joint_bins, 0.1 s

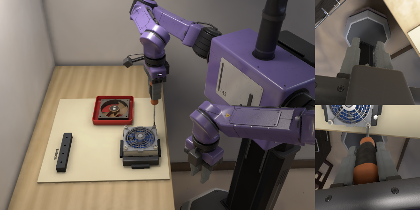R joints 115 63 88 135 -26 -118 -56, 333 -180 232, -1 1 -100, -19 -98 -1, 30. L joints 149 42 44 130 -35 -79 99, 371 155 184, 0 0 -100, 24 -97 0, 26. Torso joints 759. Camera 793 625 948, -39 -66 -64, -87 49 2

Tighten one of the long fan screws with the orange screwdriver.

127 128 127 129 125 130 141 55 128 128 128 128 128 128 128 71 128
